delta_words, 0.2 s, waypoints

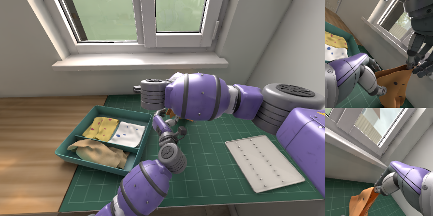R 73 317 414, 29 87 41, 50 -50 71, 0, tips 15 38 125, 20 49 125, 4 47 125, -12 47 121. L 35 408 372, 47 29 83, 87 0 -50, 49, tips 15 -15 124, 21 -78 125, 4 -79 126, -12 -79 122. Base. Head 2 45. Camera 514, 0 71 71, 100 0 0

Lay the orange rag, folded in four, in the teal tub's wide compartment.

R open 1t501519493i500490496m501496498 L right 0 close 10t500495500i500505500m500504500r500505500 B500500500 E499500
